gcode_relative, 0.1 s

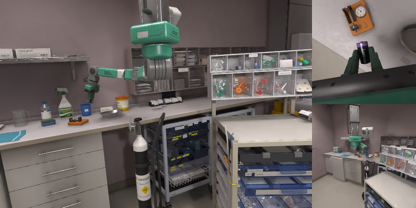R 245 652 1080, -2 33 -94, 100 5 0, 24. Base. Camera -875 -356 1280, 90 39 -18, 39 -92 -6

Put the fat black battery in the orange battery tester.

G91 G1 X0.0 Y0.0 Z0.0 A0.0 B0.0 C0.0 S0.4
M100 (base) 14.9 15.8 1.4
